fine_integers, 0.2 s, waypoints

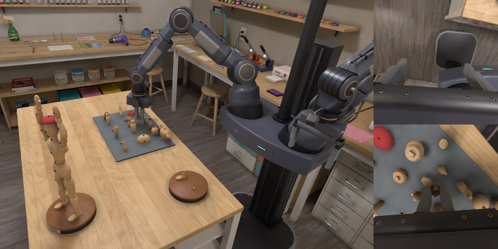R 414 -501 59, 0 0 -100, -63 78 0, 15. L 240 254 266, 0 0 -100, 0 -100 0, 110. Base. Camera 923 499 707, -54 -66 -52, -80 60 7
41350,-50068,5853,-10482,29598,52,1536,24002,25406,26562,-31413,-1,33,11000,0,0,0

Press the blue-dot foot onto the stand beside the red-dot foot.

41628,-46841,8162,-11791,29111,79,0,24001,25430,26558,-31422,0,15,11000,1,17,1
